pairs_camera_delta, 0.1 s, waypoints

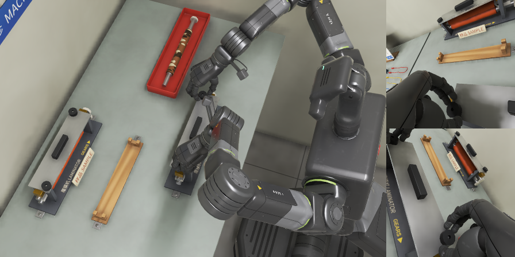R 34 -113 1637, -1 52 85, -94 29 -19, 28, tips 15 25 124, 24 68 125, 6 69 125, -10 40 66, -21 39 59. L -14 105 1502, -1 52 85, 94 -29 19, 27, tips 15 -26 125, 24 -69 125, 6 -67 126, -10 -41 66, -21 -39 60. Base. Camera 1456, 1 -52 -85

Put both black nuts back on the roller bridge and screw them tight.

R: position x=+0 y=+1 z=+1 rotation rx=+0.4 ry=+1.9 rz=+2.7 grip=-6 thumb thumb_x=+0 thumb_y=+3 thumb_z=+0 index index_x=+0 index_y=-3 index_z=+0 middle middle_x=+0 middle_y=-2 middle_z=+0 ring ring_x=+0 ring_y=+0 ring_z=+0 little little_x=+0 little_y=-1 little_z=-1 | L: position x=+0 y=+1 z=+1 rotation rx=-0.2 ry=+2.0 rz=+2.7 grip=-5 thumb thumb_x=+0 thumb_y=-1 thumb_z=+0 index index_x=+0 index_y=+2 index_z=+1 middle middle_x=+0 middle_y=+1 middle_z=+0 ring ring_x=+0 ring_y=+0 ring_z=+0 little little_x=+0 little_y=+0 little_z=+0 | base forward=+0 left=+0 turn_left=+0.0
